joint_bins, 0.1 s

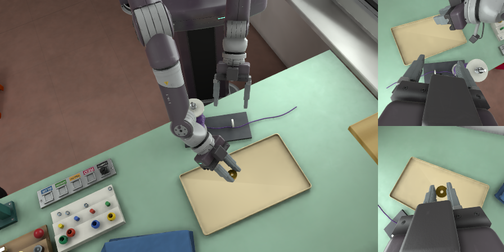R joints -12 58 32 63 -67 -28 35, 599 26 129, 46 54 -71, 77 -64 1, 29. L joints -26 -12 83 95 16 -28 -5, 402 53 211, 63 -16 -76, -24 -97 1, 80. Torso joints 802. Base. Camera 972 -35 1089, -50 -5 -87, 9 99 -11

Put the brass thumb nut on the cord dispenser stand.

131 111 134 143 127 123 122 70 128 128 128 128 128 128 128 217 128 128 128 128
